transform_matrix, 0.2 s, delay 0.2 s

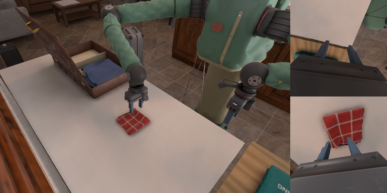R 731 -95 78, 5 0 -100, 100 -2 5, 52. L 550 297 190, 7 0 -100, -100 1 -7, 59. Base. Camera 1146 394 736, -52 -53 -67, -72 69 1
right matrix: 0.023 0.998 0.051 0.731 1.000 -0.023 -0.002 -0.095 -0.001 0.051 -0.999 0.078; gripper: 0.052
left matrix: -0.007 -0.997 0.073 0.550 -1.000 0.007 -0.005 0.297 0.004 -0.073 -0.997 0.190; gripper: 0.059
base: 0.000 0.000 0.000

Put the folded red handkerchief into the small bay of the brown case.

right matrix: 0.019 0.998 0.065 0.718 1.000 -0.019 -0.003 -0.082 -0.002 0.065 -0.998 0.056
left matrix: -0.007 -0.997 0.072 0.550 -1.000 0.007 -0.004 0.297 0.004 -0.072 -0.997 0.190
